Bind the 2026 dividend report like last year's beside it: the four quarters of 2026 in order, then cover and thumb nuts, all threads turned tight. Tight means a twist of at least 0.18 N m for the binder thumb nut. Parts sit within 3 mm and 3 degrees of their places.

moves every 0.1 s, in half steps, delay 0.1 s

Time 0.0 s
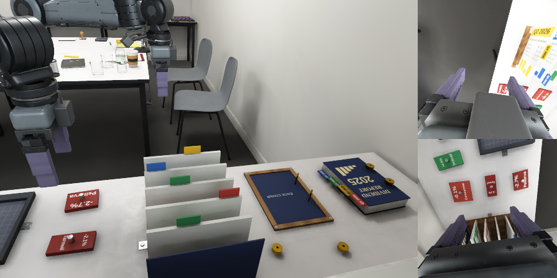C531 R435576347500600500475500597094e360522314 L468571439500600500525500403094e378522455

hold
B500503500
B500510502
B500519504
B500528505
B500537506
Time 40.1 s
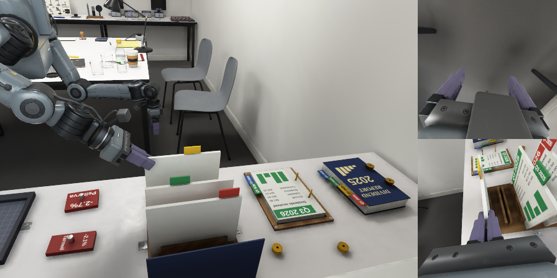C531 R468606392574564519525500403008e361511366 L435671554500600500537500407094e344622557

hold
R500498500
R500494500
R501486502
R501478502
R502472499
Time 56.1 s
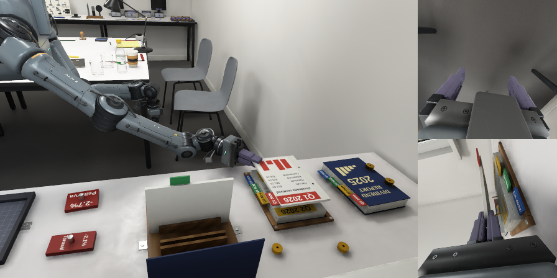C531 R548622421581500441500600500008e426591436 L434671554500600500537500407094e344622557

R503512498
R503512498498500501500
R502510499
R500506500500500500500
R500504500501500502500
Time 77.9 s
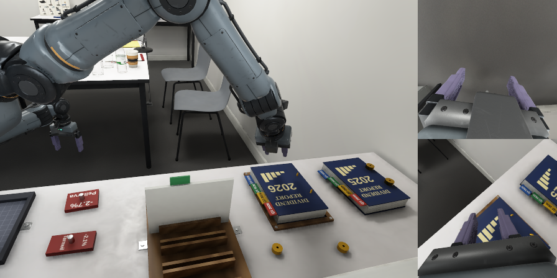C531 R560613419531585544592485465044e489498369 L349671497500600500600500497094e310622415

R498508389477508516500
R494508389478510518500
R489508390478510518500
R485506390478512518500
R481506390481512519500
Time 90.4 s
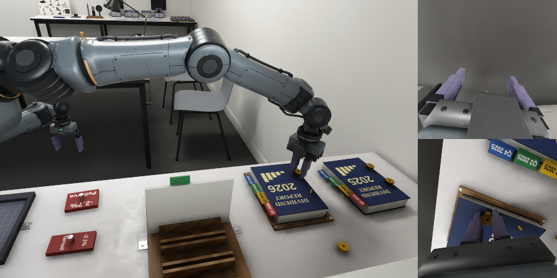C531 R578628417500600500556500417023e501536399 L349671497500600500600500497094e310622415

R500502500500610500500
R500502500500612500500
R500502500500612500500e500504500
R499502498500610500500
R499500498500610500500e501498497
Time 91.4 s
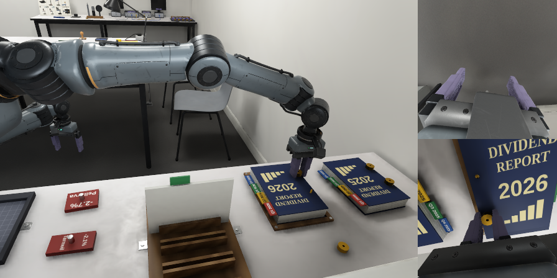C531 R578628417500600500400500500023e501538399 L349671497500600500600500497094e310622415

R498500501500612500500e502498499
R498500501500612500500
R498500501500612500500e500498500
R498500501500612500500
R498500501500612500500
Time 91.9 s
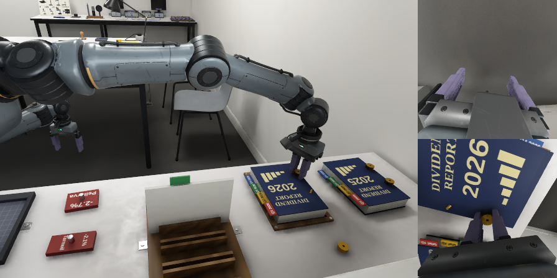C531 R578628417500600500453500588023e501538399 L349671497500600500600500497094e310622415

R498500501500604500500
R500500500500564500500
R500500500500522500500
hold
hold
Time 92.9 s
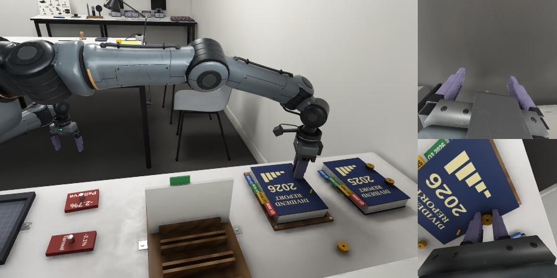C531 R578628417500600500512500599031e501540400 L349671497500600500600500497094e310622415

hold
R500500500500492500500
R500500500500452500500
R501498502500410500500
R501498502500392500500
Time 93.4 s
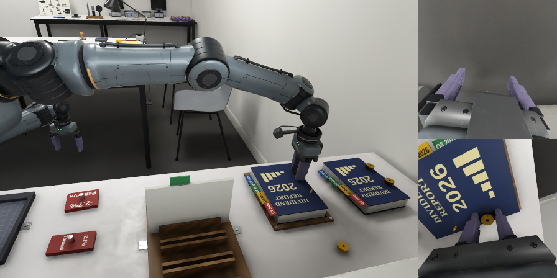C531 R578628417500600500476500597035e501539399 L349671497500600500600500497094e310622415

R500500500500388500500
R499500498500390500500
R500500500500390500500
R500500500500388500500
R500500500500388500500
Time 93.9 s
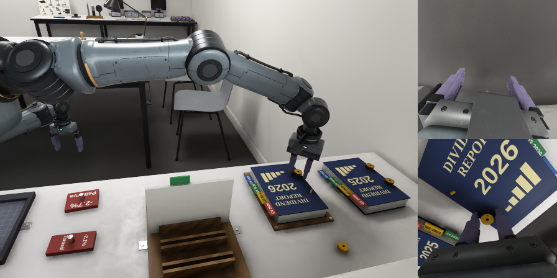C531 R578628417500600500403500524035e501534398 L349671497500600500600500497094e310622415

R500500500500388500500
R502500499500388500500
R501500502500390500500
R500500500500390500500
R500500500500390500500
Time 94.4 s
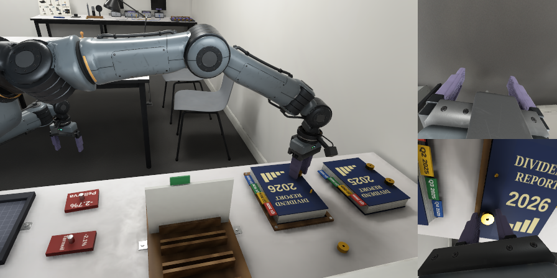C531 R578628417500600500433500426035e500531399 L349671497500600500600500497094e310622415

R500500500500390500500
R500500500500388500500
R500500500500390500500e499512510
R500500500500390500500
R500500500501388502500
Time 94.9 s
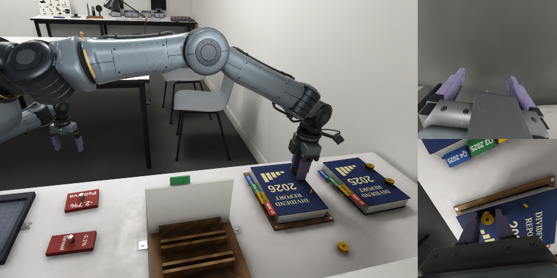C531 R578628417500600499534499406035e500533402 L349671497500600500600500497094e310622415

R499498503503388501500e502504499
R500500500503390501500e501492497
R501500502500390500500
R500502500500390500500e500502500
R500500500500388500500e500496500
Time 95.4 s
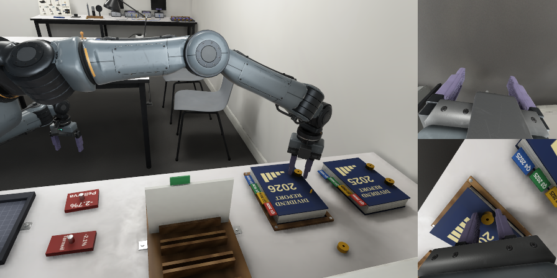C531 R578628417500600500599500485035e500534402 L349671497500600500600500497094e310622415

R498500501500388500500e499500503
R500500500500388500500e500502500
R500500500500388500500e500500500
R500500500500388500500e500500500
R500500500500388500500e500500500
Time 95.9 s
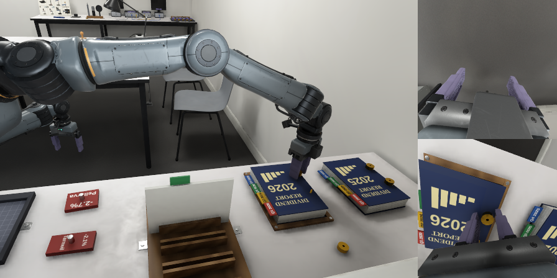C531 R578628417500600500560500580035e500534402 L349671497500600500600500497094e310622415

R500500500500390500500
R500500500500390500500e502514499
R501500497498388501500
R500500500500396500500
R499500498500438500500
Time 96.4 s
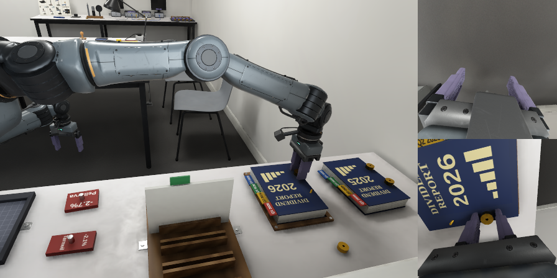C531 R578628417500600500460500592035e501539401 L349671497500600500600500497094e310622415

R500500500500480500500
hold
R500500500500500500500
hold
R500500500500500500465
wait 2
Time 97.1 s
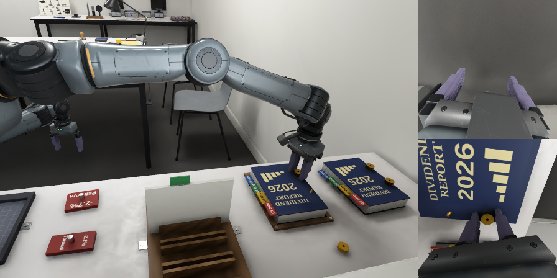C531 R578628417500600500451500587035e501539401 L349671497500600500600500497094e310622415

hold
hold
hold
R500500500500508500500
R500500500500548500500
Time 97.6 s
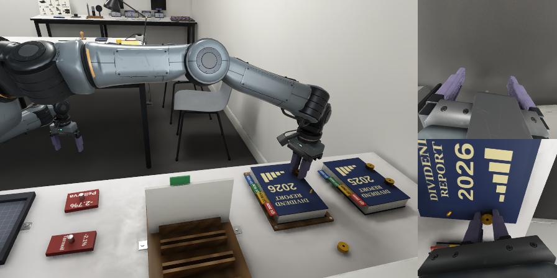C531 R578628417500600500453500588024e501539401 L349671497500600500600500497094e310622415

R500500500500592500500
R500500500500608500500
R500500500500610500500
R500500500500612500500
R500500500500612500500
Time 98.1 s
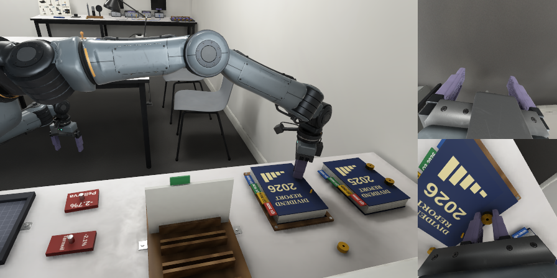C531 R578628417500600500549500587023e500533402 L349671497500600500600500497094e310622415

R500500500500610500500
R500500500500610500500
R500500500500612500500
R500500500502612499500
R500500500500610500500
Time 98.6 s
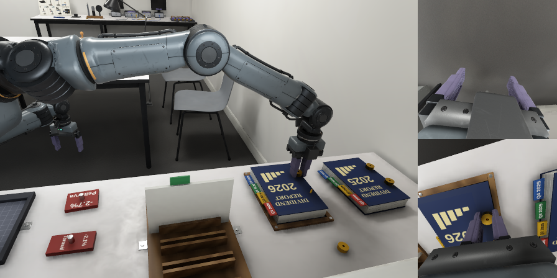C531 R578628417500600500600500498023e500531400 L349671497500600500600500497094e310622415

R500500500500610500500
R500500500500610500500
R500500500500610500500
R500498500500612500500
R500498500500612500500
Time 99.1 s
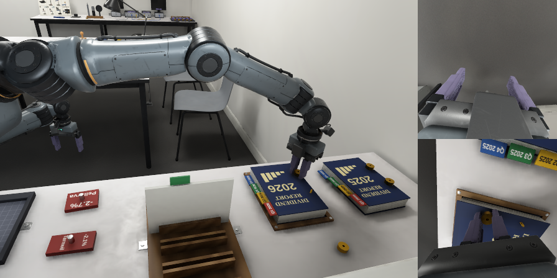C531 R578628417500600500546500411023e501534398 L349671497500600500600500497094e310622415

R500498500500610500500
R500498500500610500500
R500498500500612500500
R500498500500612500500
R500498500500610500500e500500500
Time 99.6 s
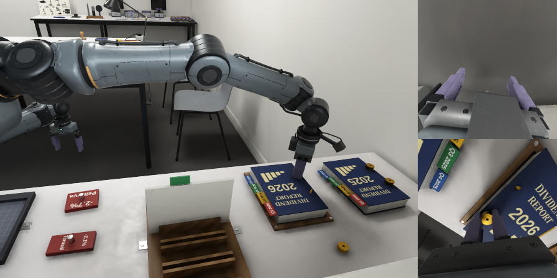C531 R578628417500600500443500418023e501539399 L349671497500600500600500497094e310622415

R500498500500610500500
R500498500500612500500e502496499
R500498500500612500500
R500498500500610500500e500498500
R500498500500610500500e500496500
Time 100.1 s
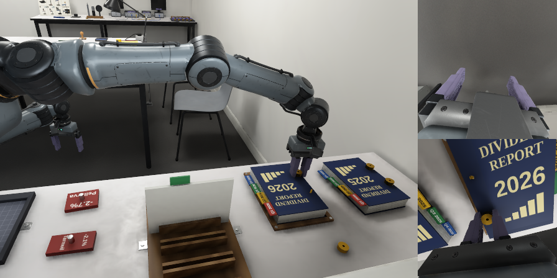C531 R578628417500600500401500511023e501538399 L349671497500600500600500497094e310622415

R500498500500610500500e500496500
R500498500500610500500e500496500
R500498500500612500500
R500498500500612500500e498498501
R500498500500610500500
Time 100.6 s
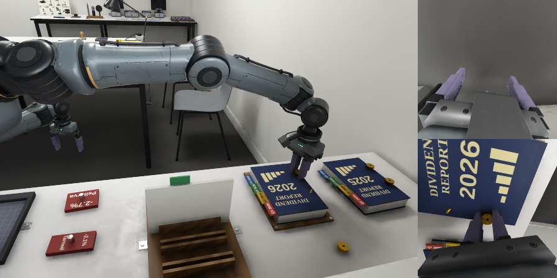C531 R578628417500600500463500593023e501538399 L349671497500600500600500497094e310622415

R500498500500602500500
R500498500500564500500
hold
R500498500500502500500
hold
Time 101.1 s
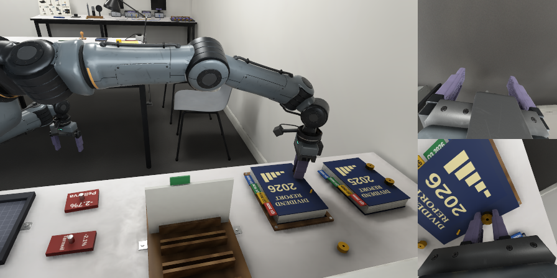C531 R578628417500600500513500599023e501540400 L349671497500600500600500497094e310622415

R500498500500498500512
hold
hold
hold
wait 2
R498500501500492500500
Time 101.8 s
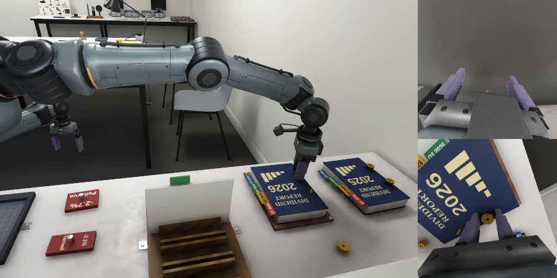C531 R578628417500600500512500599035e501539400 L349671497500600500600500497094e310622415

R500500500500450500500
R500500500500406500500
R500500500500388500500
R500500500500384500500
R500500500500384500500
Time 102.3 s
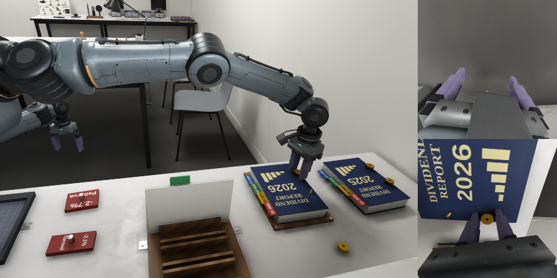C531 R578628417500600500435500576035e501536399 L349671497500600500600500497094e310622415

R501500502500384500500
R500500500500384500500
R500500500500384500500
R500500500500384500500
R500500500500384500500
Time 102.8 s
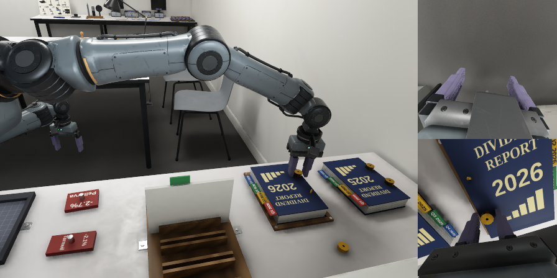C531 R578628417500600500403500474035e500532399 L349671497500600500600500497094e310622415

R500500500500386500500
R500500500500386500500
R502498499500384500500
R502500499500384500500
R500500500500384500500
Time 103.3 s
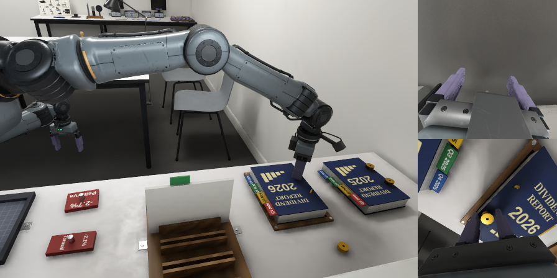C531 R578628417500600499482499402035e500532401 L349671497500600500600500497094e310622415

R498500501500386500500
R501500502501386502500
R501500502501384502500e502512499
R500500500503384501500
R500500500502386499500e500500500
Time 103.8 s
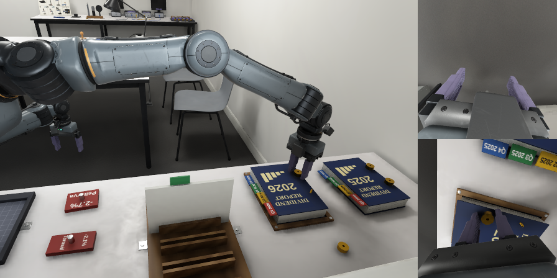C531 R578628418500600500581500441035e500535402 L349671497500600500600500497094e310622415

R499500498500386500500e499492498
R499500503500384500500
R500500500500384500500e500502500
R501500497500384500500e500494500
R500500500500384500500e500500500
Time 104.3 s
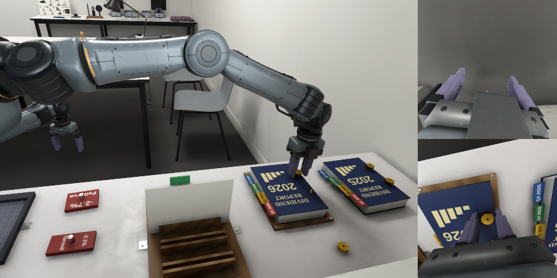C531 R578628417500600500588500547035e500534402 L349671497500600500600500497094e310622415

R500500500500384500500e500502500
R500500500500384500500e500498500
R500500500500384500500e501504502
R501500502500384500500
R500500500498392501500
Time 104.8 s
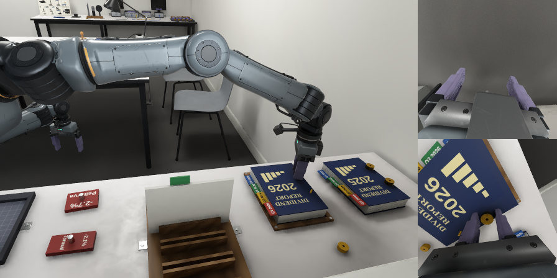C531 R578628418500600500496500600035e500536402 L349671497500600500600500497094e310622415

R499500498500434500500
R499500498500478500500
R500500500
hold
R500500500500502500465
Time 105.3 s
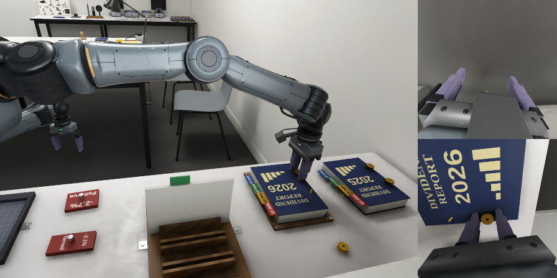C531 R578628417500600500467500594035e500538401 L349671497500600500600500497094e310622415

hold
hold
hold
hold
hold
R500500500500508500500
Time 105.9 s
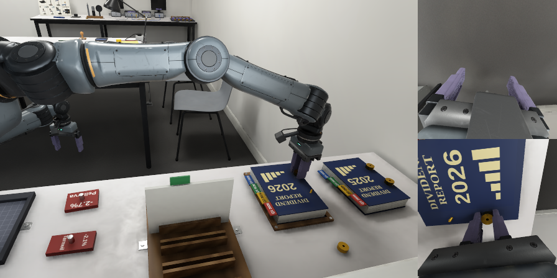C531 R578628417500600500468500595025e500538401 L349671497500600500600500497094e310622415

R500500500500550500500
R501500502500594500500
R501500502500612500500
R500500500500614500500
R500500500502616499500
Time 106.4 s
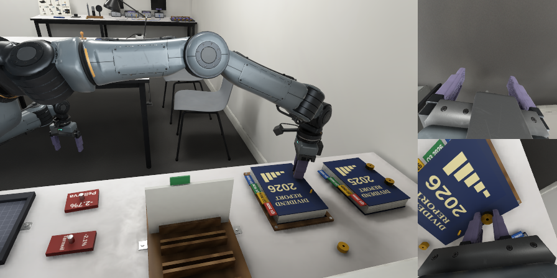C531 R578628417500600500537500593025e500533402 L349671497500600500600500497094e310622415

R500500500500614500500
R500500500500614500500
R500500500500616500500
R500500500500616500500
R500500500500614500500
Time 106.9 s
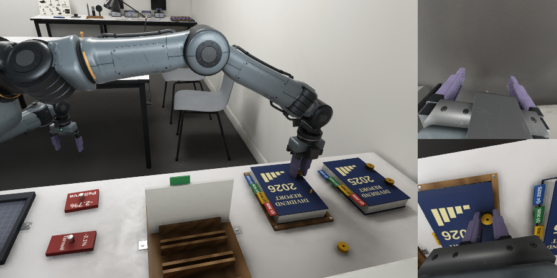C531 R578628417500600500600500507025e500531400 L349671497500600500600500497094e310622415

R500500500500614500500
R500500500500614500500
R500500500500614500500
R500500500500616500500
R500500500500616500500
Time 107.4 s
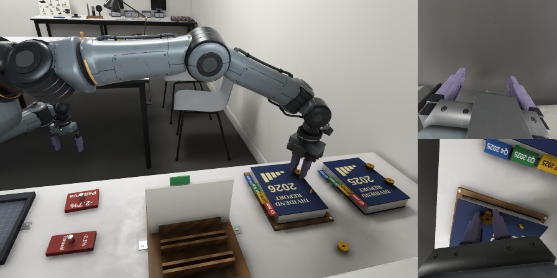C531 R578628417500600500550500414025e501535398 L349671497500600500600500497094e310622415

R500500500500614500500
R498500501500614500500
R498500501500614500500
R498500501500616500500
R500498500500616500500e498500501
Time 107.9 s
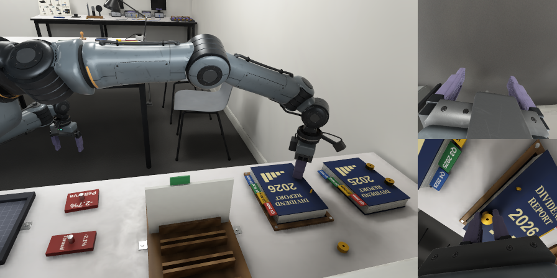C531 R578628417500600500445500417025e501539399 L349671497500600500600500497094e310622415

R500498500500614500500
R498498501500614500500e500498500
R498498501500616500500e500498500
R498498501500616500500e500496500
R500498500501616502500e500500500
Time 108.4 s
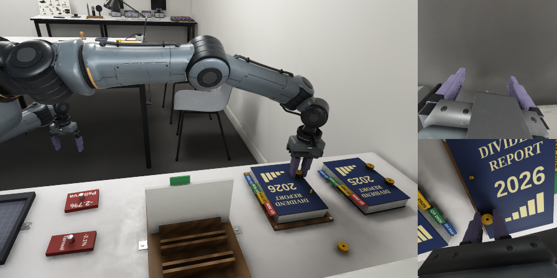C531 R578628417500600500401500514025e501539399 L349671497500600500600500497094e310622415

R500498500501616502500e500500500
R500498500500616500500
R500498500500614500500e500500500
R500498500500614500500
R500498500500606500500
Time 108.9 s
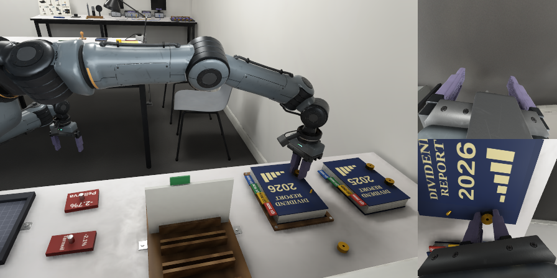C531 R578628417500600500468500595025e501539399 L349671497500600500600500497094e310622415

R500498500500566500500
R500498500500524500500
hold
hold
R500498500500498500510
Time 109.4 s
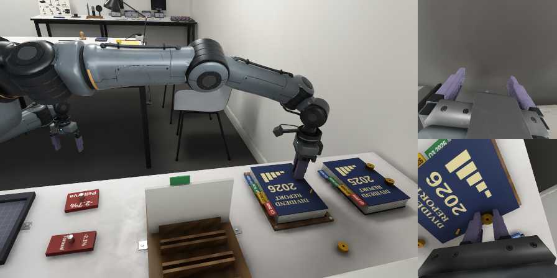C531 R578628417500600500509500600025e501540400 L349671497500600500600500497094e310622415

hold
hold
hold
R500500500500492500500
R500500500500452500500
R501500502500408500500e501482495
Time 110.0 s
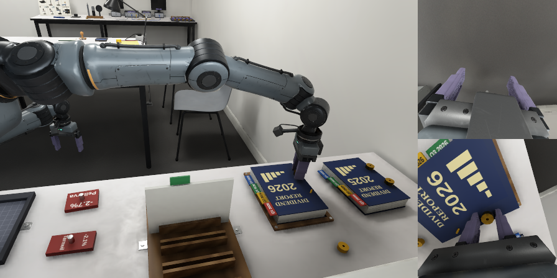C531 R578628417500600500501500600035e501540400 L349671497500600500600500497094e310622415

R500500500500392500500
R500500500500390500500
R500500500500388500500
R500500500500388500500
R500500500500390500500
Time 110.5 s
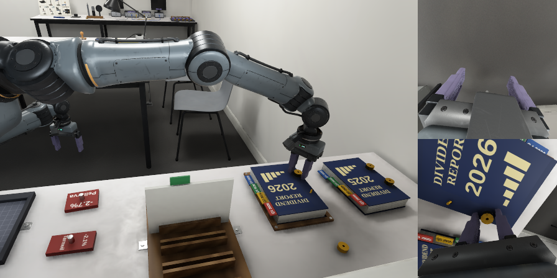C531 R578628417500600500414500551035e501535398 L349671497500600500600500497094e310622415

R500500500500390500500
R500500500500388500500
R500500500500388500500
R500500500500390500500
R500500500500390500500
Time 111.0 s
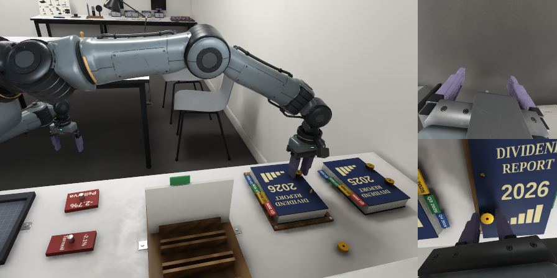C531 R578628417500600500415500448035e500531399 L349671497500600500600500497094e310622415

R500500500500390500500
R500500500500390500500
R500500500502388499500
R501500502502388499500
R500500500500390500500
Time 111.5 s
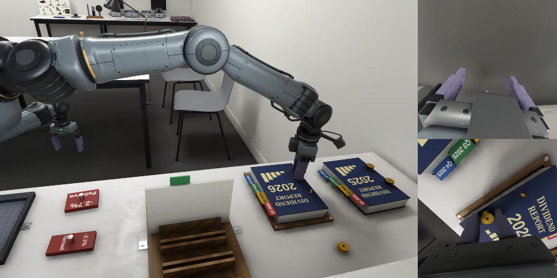C531 R578628417500600500506500400035e500532401 L349671497500600500600500497094e310622415

R500500500500390500500
R501500502500390500500e501510497
R500500500500390500500e500502500
R500500500501390502500e501498497
R500500500500388500500
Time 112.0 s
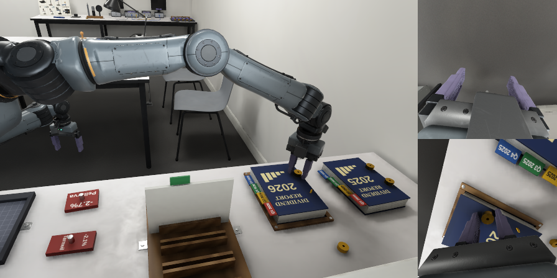C531 R578628417500600500590500457035e500534402 L349671497500600500600500497094e310622415

R500500500500388500500e500502500
R500500500500388500500e500498500
R500500500500388500500e500500500
R500500500500388500500e500502500
R500500500500390500500e500498500
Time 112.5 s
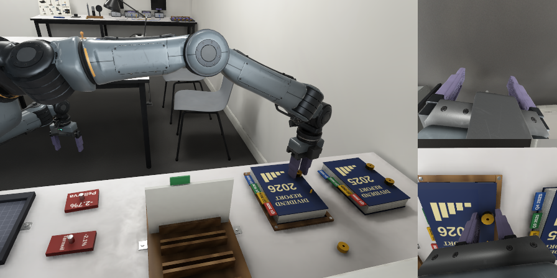C531 R578628417500600500580500560035e500534402 L349671497500600500600500497094e310622415

R500500500500390500500e500498500
R500500500500388500500
R500500500500388500500e502516499
R499500498498388501500
R500500500500398500500
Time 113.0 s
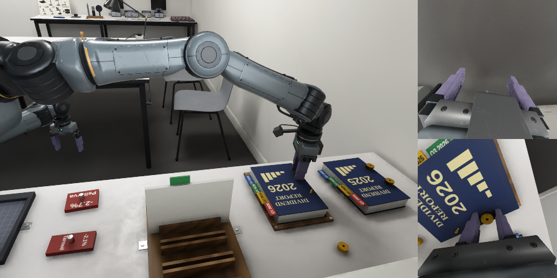C531 R578628417500600500485500599035e500537402 L349671497500600500600500497094e310622415

R500500500500438500500
R500500500500478500500
hold
hold
R500500500500502500465
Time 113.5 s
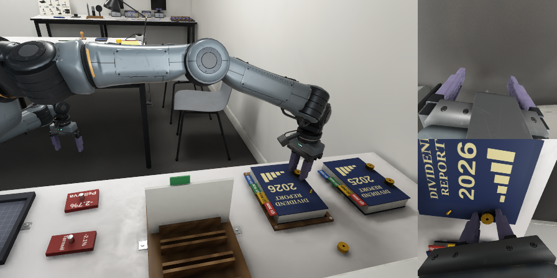C531 R578628417500600500448500586035e501539401 L349671497500600500600500497094e310622415

hold
hold
hold
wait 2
R500500500500508500500
R500500500500548500500
